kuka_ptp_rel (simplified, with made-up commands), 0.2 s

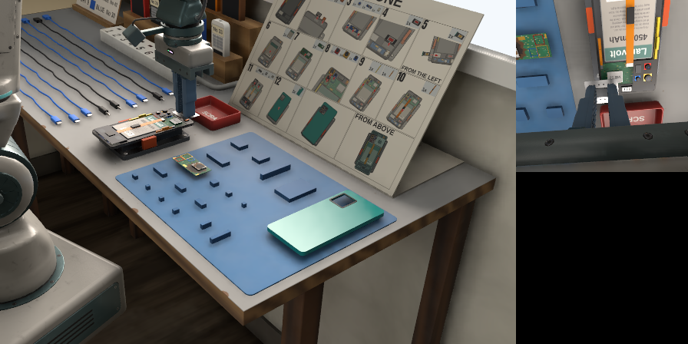R joints 22 6 18 122 -2 53 15, 435 -32 58, 1 0 -100, 31 95 0, 13. Torso joints 389. Camera -329 -668 509, 73 46 -50, 55 -84 3

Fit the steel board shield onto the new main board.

PTP_REL {A1 -1.44, A2 -0.53, A3 0.96, A4 1.20, A5 0.06, A6 -0.68, A7 2.39}
GRIP(0.1)
